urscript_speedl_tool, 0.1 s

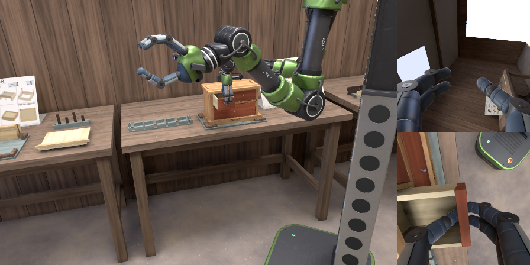R 113 513 1504, 1 100 -2, 22 -2 -97, 7, tips 0 -13 144, 12 12 146, -12 12 146. L -127 136 712, -86 -25 -45, -23 97 -12, 40, tips 0 29 145, 12 -28 147, -12 -28 147. Base. Camera 1489, -2 41 91, 100 5 0

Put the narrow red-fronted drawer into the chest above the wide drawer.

speedl(in_tool([0.003, -0.041, 0.005, 0.00, 0.00, 0.00]), a=5) # right
rq_move(255) # right
set_thumb([0.000, -0.095, 0.056]) # right
set_index([0.000, 0.089, 0.050]) # right
set_middle([0.000, 0.089, 0.050]) # right
speedl(in_tool([0.000, 0.000, 0.000, 0.00, 0.00, 0.00]), a=5) # left
rq_move(174) # left
set_thumb([0.000, 0.000, 0.000]) # left
set_index([0.000, 0.000, 0.000]) # left
set_middle([0.000, 0.000, 0.000]) # left
set_base([0.000, 0.000, 0.00])
